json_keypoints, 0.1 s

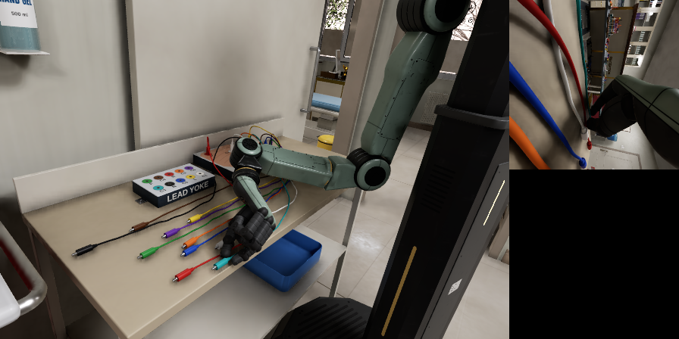R 55 488 15, -31 76 -57, -95 -31 11, 0, tips 18 43 148, 22 70 150, 8 53 90, -13 48 80. Base. Camera -378 748 424, 76 -51 -40, -52 -85 9
{"arm": {"points": [92.4, 396.9, 82.7, 64.6, 491.4, 13.5, 45.7, 485.3, 15.6], "thumb": [18.1, 43.1, 148.3], "index": [21.8, 70.4, 150.1], "middle": [7.9, 52.5, 89.9], "ring": [-13.5, 48.4, 80.3]}, "base": [0.0, 0.0, 0.000]}

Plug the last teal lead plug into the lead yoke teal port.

{"arm": {"points": [91.9, 400.5, 81.8, 69.1, 496.5, 11.8, 40.1, 487.1, 15.1], "thumb": [20.5, 33.4, 149.3], "index": [20.8, 74.4, 150.3], "middle": [7.9, 52.5, 90.1], "ring": [-13.5, 48.4, 80.4]}, "base": [0.2, 0.0, 0.000]}
